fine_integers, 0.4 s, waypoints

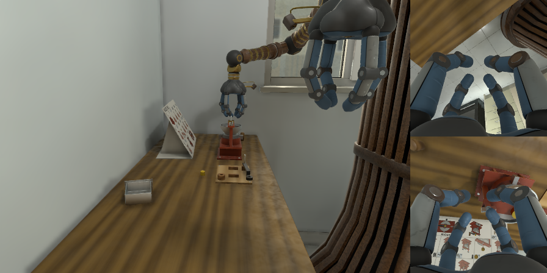R 435 -494 192, 1 1 -100, 69 72 1, 38, tips 0 -35 179, 34 0 179, 10 24 173, -35 0 179. L 412 419 367, 0 0 -100, 0 -100 0, 36, tips 0 28 179, 27 0 179, 0 -27 179, -27 0 179. Base. Camera 703 892 420, -9 -97 -24, -100 9 0
43536,-49392,19160,11662,29141,147,3849,0,-3450,17859,3393,-40,17909,953,2359,17279,-3453,15,17885,41176,41868,36691,31387,8,-25,3564,0,2790,17890,2734,0,17871,-1,-2733,17872,-2732,0,17872,0,0,0

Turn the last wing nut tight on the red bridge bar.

40742,-50584,19187,11739,29102,10,5919,0,-3478,17930,3386,-40,17914,-549,4403,18256,-3460,14,17881,41296,41767,36711,31402,4,-58,3534,0,2732,17925,2730,0,17930,-1,-2728,17931,-2728,0,17931,35,1,10
